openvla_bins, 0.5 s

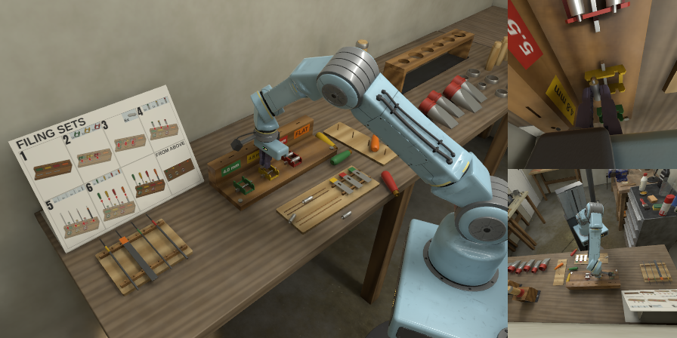R 30 -22 1231, -4 80 60, 65 48 -59, 11. Camera 819, -1 -77 -63

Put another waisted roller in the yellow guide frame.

128 130 130 136 134 120 0
